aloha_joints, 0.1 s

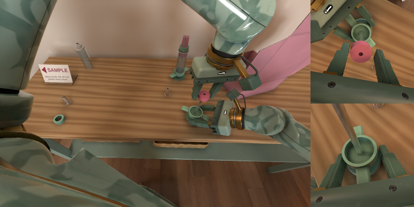R joints 73 37 -82 105 -91 41 -53, 467 23 16, 0 84 -54, 100 0 0, 58. L joints 138 10 -122 100 144 -76 130, 466 28 133, 0 2 -100, -59 81 1, 43. Torso joints 233. Base. Head 29 54. Camera 177 35 436, 51 28 -81, 48 -88 0
[2.400, 0.169, -2.125, 1.752, 2.512, -1.325, 2.273, 0.39, 1.271, 0.647, -1.437, 1.830, -1.596, 0.718, -0.922, 0.53, 0.233, 0.000, 0.000, 0.000, 0.499, 0.948]

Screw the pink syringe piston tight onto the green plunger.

[2.440, 0.149, -2.172, 1.757, 2.545, -1.268, 2.484, 0.03, 1.272, 0.648, -1.437, 1.831, -1.597, 0.717, -0.921, 0.44, 0.233, 0.000, 0.000, 0.000, 0.497, 0.947]
